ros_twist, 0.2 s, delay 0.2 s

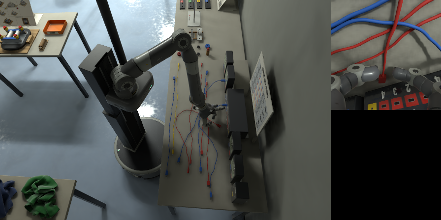R 569 205 17, 45 5 -89, 13 98 12, 21, tips 0 -23 158, 30 124 157, 0 21 160, -30 122 160. Base. Camera 731 -588 1507, -30 42 -86, 89 45 -8

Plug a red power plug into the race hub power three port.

twist: {linear: {x: 0.001, y: 0.001, z: -0.006}, angular: {x: 0.00, y: 0.00, z: 0.00}}
gripper: {position: 0.021}
thumb: {thumb_x: 0.000, thumb_y: 0.000, thumb_z: 0.000}
index: {index_x: 0.000, index_y: 0.000, index_z: 0.000}
middle: {middle_x: 0.000, middle_y: 0.000, middle_z: 0.000}
ring: {ring_x: 0.000, ring_y: 0.000, ring_z: 0.000}
cmd_vel: {linear: {x: 0.000, y: 0.000}, angular: {z: 0.00}}
